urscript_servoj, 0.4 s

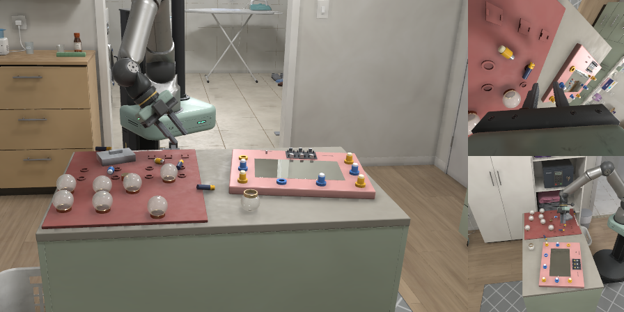R joints 33 32 -11 101 53 61 -68, 527 -242 105, 42 46 -78, 0 86 51, 29. Torso joints 501. Base. Camera 1679 -988 563, -72 60 -35, 63 78 3
servoj([0.5737, 0.5608, -0.1921, 1.7594, 0.9253, 1.0674, -1.1827])
rq_move(189)
set_torso([0.501])
set_base([0.000, 0.000, 0.0000])

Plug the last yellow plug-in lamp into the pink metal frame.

servoj([0.6342, 0.4483, -0.1678, 1.9221, 0.8658, 0.8505, -1.7106])
set_base([0.000, 0.000, -0.0001])
